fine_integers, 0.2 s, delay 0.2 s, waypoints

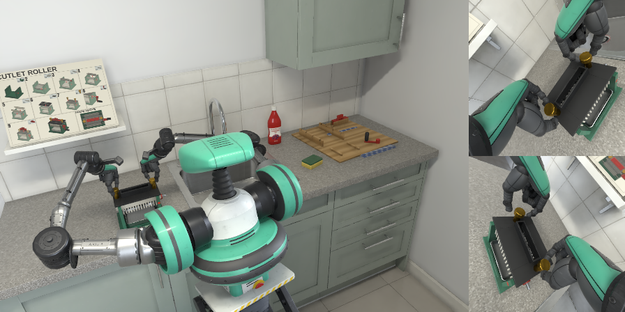R 490 97 1084, 0 0 -100, 89 46 0, 8, tips 10 32 123, 16 65 124, 7 45 62, -10 43 56, -22 42 51. L 515 248 1084, -1 1 -100, -83 56 1, 22, tips 18 -21 124, 15 -73 125, 7 -43 68, -10 -42 59, -22 -41 54. Base. Camera -737 413 1805, 77 -44 -47, -53 -85 -7
48992,9743,108361,16253,26847,-41,832,1037,3160,12327,1588,6510,12443,684,4474,6232,-986,4281,5612,-2190,4208,5067,51460,24816,108392,14782,-27703,-130,2248,1770,-2052,12428,1470,-7320,12543,691,-4280,6792,-1009,-4224,5888,-2216,-4096,5352,0,0,0

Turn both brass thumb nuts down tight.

49132,9792,108311,14960,27651,5,0,2822,7621,9643,2398,2200,9937,685,4476,6223,-1003,4264,5603,-2123,4127,5127,51484,24811,108242,14781,-27692,-136,2256,1501,-2034,12409,1472,-7230,12540,584,-4338,7323,-1009,-4104,6390,-2187,-4025,5772,40,30,4
